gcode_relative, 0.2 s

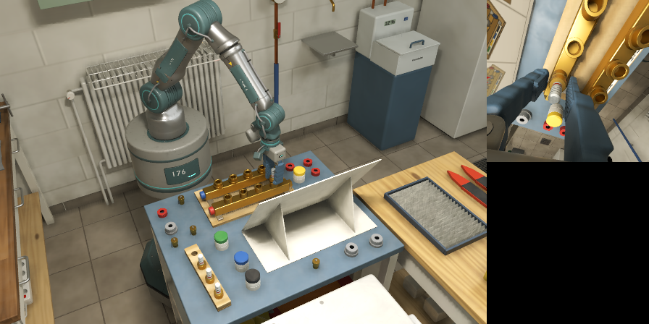R 460 247 953, 0 -1 -100, -99 -13 0, 34. Base. Camera 1512 -313 1973, -72 31 -63, 43 90 -5

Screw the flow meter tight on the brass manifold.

G91 G1 X2.2 Y-5.2 Z0.3 A0.1 B0.0 C17.5 S33.6
